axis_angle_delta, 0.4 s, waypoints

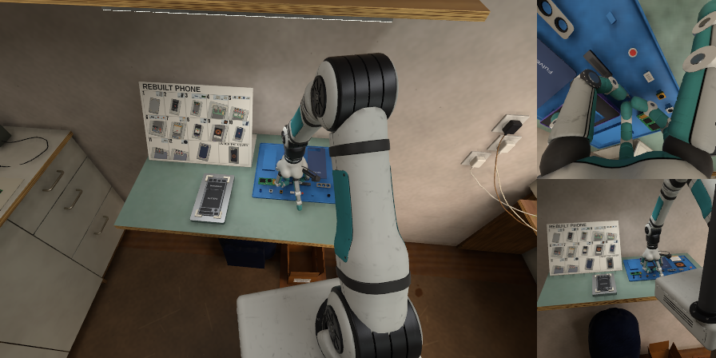R 586 -9 18, 5 -1 -100, 26 97 0, 12, tips 0 -14 131, 111 -36 131, 8 12 131, -8 11 131, -111 -36 130. Base. Camera 17 174 817, 60 -10 -80, -17 -99 0

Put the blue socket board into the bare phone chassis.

position: 0.0 0.0 -0.5; rotation: -0.10 0.13 -0.99 0.5; gripper: 1.3; thumb: 0.0 0.0 0.2; index: 0.2 -0.1 -0.1; middle: 0.0 -0.1 0.1; ring: 0.1 0.0 0.1; little: -0.2 -0.1 -0.1
base: 0.0 0.0 0.0
